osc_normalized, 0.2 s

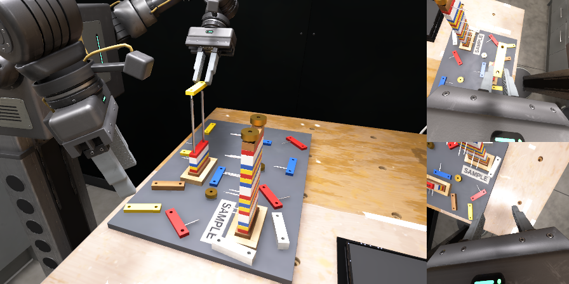R 425 -347 218, 27 13 -95, 44 -90 0, 60. L 451 -9 261, -9 -62 -78, -99 14 0, 19. Base. Camera 612 -628 436, -19 86 -48, 98 21 -1

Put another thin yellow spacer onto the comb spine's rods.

[0.000, 0.000, 0.000, 0.000, 0.000, 0.000, -0.08, 0.000, -0.001, -0.140, 0.000, 0.000, 0.000, 0.83, 0.000, 0.000, 0.000]
